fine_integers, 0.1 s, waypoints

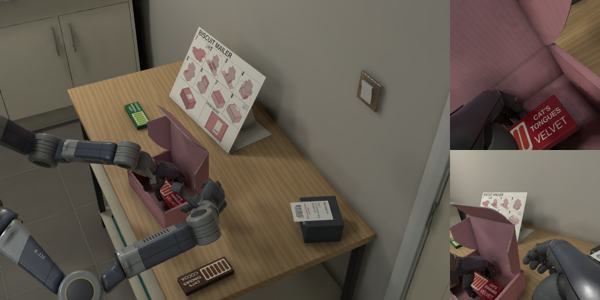R 604 -217 1021, -17 70 -70, 90 40 18, 72, tips 15 3 124, 21 91 125, 4 90 125, -13 91 122, -28 92 108. L 601 -8 851, 0 0 -100, -99 -15 0, 50, tips 16 -13 124, 21 -79 125, 4 -79 125, -12 -79 121, -27 -75 109. Base. Camera 216 -1198 2092, 33 68 -65, 90 -44 0
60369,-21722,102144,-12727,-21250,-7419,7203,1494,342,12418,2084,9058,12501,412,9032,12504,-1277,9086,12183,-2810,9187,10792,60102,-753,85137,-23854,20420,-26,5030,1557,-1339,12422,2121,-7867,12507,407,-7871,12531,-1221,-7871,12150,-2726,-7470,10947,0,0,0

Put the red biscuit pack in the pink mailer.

60381,-21729,102126,-12813,-21222,-7381,7239,1498,319,12416,2088,9033,12504,407,8993,12530,-1274,9055,12181,-2808,9191,10790,60125,-678,84189,-23783,20421,-72,3580,1590,-3166,12139,2091,-6793,12345,461,-7177,12408,-1196,-7603,12112,-2718,-7490,10947,-58,0,0
